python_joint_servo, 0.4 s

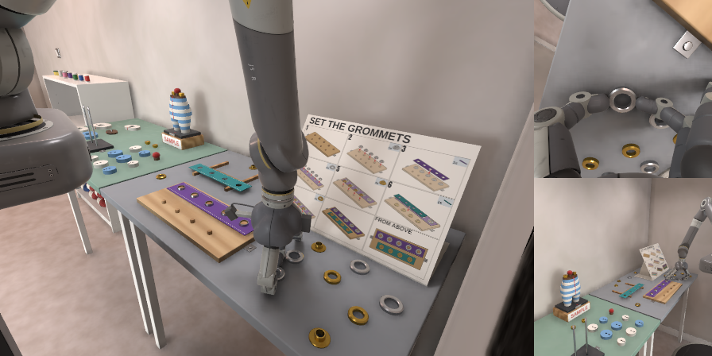R joints 51 51 22 122 -67 22 -18, 422 -212 4, 0 0 -100, 81 59 0, 35, tips 0 -31 158, 30 121 160, 0 28 160, -30 124 157. Torso joints 863. Camera 108 -553 435, 59 70 -41, 77 -64 1
arm.servo_j([0.888, 0.882, 0.382, 2.135, -1.163, 0.383, -0.317])
arm.gripper.move(0.035)
arm.move_thumb(0.000, -0.031, 0.158)
arm.move_index(0.030, 0.121, 0.160)
arm.move_middle(0.000, 0.028, 0.160)
arm.move_ring(-0.030, 0.124, 0.157)
torso.move(0.863)

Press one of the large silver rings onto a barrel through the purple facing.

arm.servo_j([0.908, 0.860, 0.406, 2.145, -1.144, 0.405, -0.347])
arm.gripper.move(0.019)
arm.move_thumb(0.000, -0.029, 0.157)
arm.move_index(0.030, 0.116, 0.164)
arm.move_middle(0.000, 0.024, 0.159)
arm.move_ring(-0.030, 0.116, 0.164)
